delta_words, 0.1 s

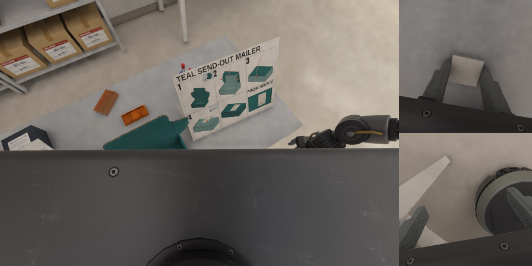R 425 740 163, 0 100 0, 1 0 -100, 110. L -828 695 118, 0 100 0, -32 0 95, 41. Base. Camera 1490, 0 94 35, 100 0 0

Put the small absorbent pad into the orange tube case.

L left 1 tipaway 0 close 3 B500500500
